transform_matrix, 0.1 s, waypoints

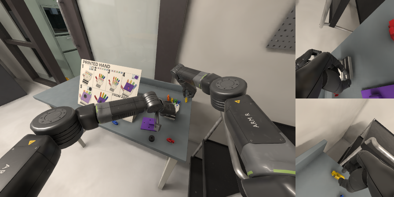R 629 -450 44, 10 -5 -99, -45 -89 0, 5, tips 15 32 124, 16 61 126, 6 44 74, -10 40 66, -21 39 60. L 508 -233 27, 48 -7 -87, 12 99 -1, 5, tips 15 -32 125, 15 -61 126, 6 -44 74, -10 -40 66, -21 -40 60. Base. Head -14 32. Camera 142 -23 471, 76 -20 -62, -24 -97 3
right matrix: 0.887 -0.451 0.096 0.629 -0.448 -0.892 -0.052 -0.450 0.109 0.003 -0.994 0.044; gripper: 0.005; thumb: 0.015 0.032 0.124; index: 0.016 0.061 0.126; middle: 0.006 0.044 0.074; ring: -0.010 0.040 0.066; little: -0.021 0.039 0.060
left matrix: -0.868 0.124 0.480 0.508 0.105 0.992 -0.067 -0.233 -0.485 -0.008 -0.875 0.027; gripper: 0.005; thumb: 0.015 -0.032 0.125; index: 0.015 -0.061 0.126; middle: 0.006 -0.044 0.074; ring: -0.010 -0.040 0.066; little: -0.021 -0.040 0.060
base: 0.000 0.000 0.000
head: -0.240 0.551

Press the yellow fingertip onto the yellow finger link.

right matrix: 0.855 -0.509 0.102 0.628 -0.506 -0.861 -0.059 -0.453 0.118 -0.001 -0.993 0.032; gripper: 0.006; thumb: 0.015 0.032 0.125; middle: 0.006 0.043 0.073
left matrix: -0.874 0.122 0.471 0.509 0.107 0.993 -0.058 -0.232 -0.474 0.000 -0.880 0.021; thumb: 0.016 -0.032 0.125; index: 0.014 -0.064 0.126; middle: 0.006 -0.043 0.074; ring: -0.009 -0.040 0.066; little: -0.022 -0.040 0.060
head: -0.234 0.547
